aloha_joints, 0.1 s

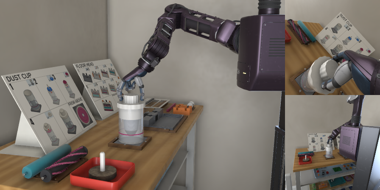R joints 117 42 -132 126 53 -62 103, 475 -137 172, -1 0 -100, 99 -11 -1, 62, tips 13 2 105, 20 77 105, 5 77 105, -8 34 52, -18 32 48. Torso joints 732. Base. Camera 451 968 381, -1 -98 -18, -100 1 0
[2.051, 0.729, -2.297, 2.204, 0.922, -1.087, 1.799, 0.77, 0.013, 0.002, 0.105, 0.020, 0.077, 0.105, 0.005, 0.077, 0.105, -0.008, 0.034, 0.052, -0.018, 0.032, 0.048, 0.732, 0.000, 0.000, 0.000]

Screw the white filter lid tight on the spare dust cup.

[1.963, 0.913, -2.188, 2.161, 0.973, -0.837, 1.177, 0.77, 0.012, 0.002, 0.105, 0.020, 0.078, 0.105, 0.005, 0.077, 0.105, -0.008, 0.034, 0.054, -0.017, 0.032, 0.048, 0.732, 0.000, 0.000, 0.000]
